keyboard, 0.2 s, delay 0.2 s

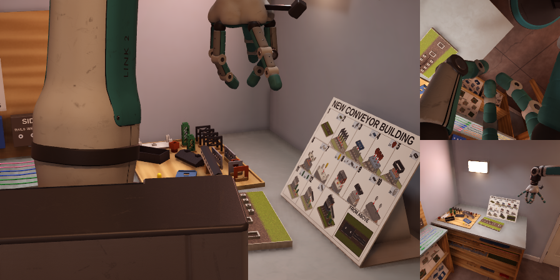R 48 213 1005, 0 100 0, -100 0 -8, 17, tips 0 -17 146, 113 -37 129, 10 13 146, -10 13 146, -113 -37 129. Base. Camera 661, -1 30 95, 100 2 0

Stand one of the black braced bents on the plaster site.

B 46 38 -2.0
